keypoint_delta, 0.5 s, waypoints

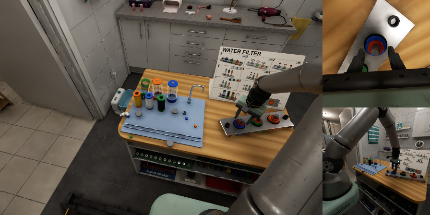R 402 638 458, 0 100 0, -73 0 68, 48. Base. Camera 712, 0 77 64, 100 0 0

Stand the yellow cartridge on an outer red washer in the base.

R412447524500501499503501503 B500500500
